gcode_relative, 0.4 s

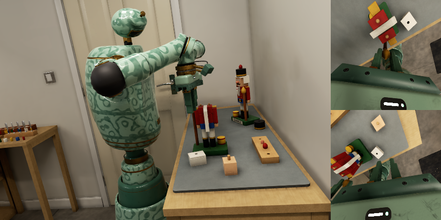R 352 -320 1048, 0 0 -100, -28 -96 0, 23. L 338 -126 1020, 0 0 -100, -72 -70 0, 23. Base. Camera 434 -1159 1255, -20 95 -23, 97 17 -15

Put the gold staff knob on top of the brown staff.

T2 G91 G1 X2.0 Y0.9 Z-9.4 A-0.5 B0.0 C0.0 S0.0
